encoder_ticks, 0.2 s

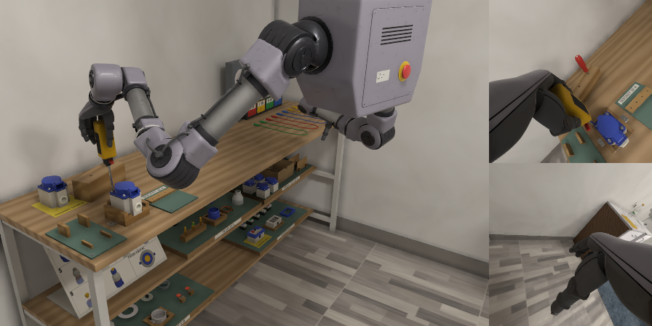R joints 9 15 93 -22 -115 110, 392 -466 872, 4 -2 -100, -50 -87 0, 96, tips 15 -12 123, 26 105 124, 5 106 125, -16 106 122, -40 102 103. L joints 16 43 110 42 -84 14, 526 445 1031, -2 -4 -100, -100 0 2, 35, tips 14 -22 124, 23 -72 125, 5 -73 125, -12 -66 121, -32 -66 109. Torso joints 499. Base. Camera -620 908 1455, 70 -60 -39, -65 -76 1
2148,2214,3104,1800,737,3294,96,15,-12,123,26,105,124,5,106,125,-16,106,122,-40,102,103,2225,2536,3296,2522,1093,2210,35,14,-22,124,23,-72,125,5,-73,125,-12,-66,121,-32,-66,109,499,0,0,2048

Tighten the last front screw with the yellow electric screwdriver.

2147,2215,3105,1801,737,3294,96,15,-12,123,26,105,124,5,106,125,-16,106,122,-40,102,103,2215,2537,3294,2524,1104,2204,20,22,-74,97,21,-41,113,5,-54,119,-13,-61,119,-32,-66,109,499,0,0,2048
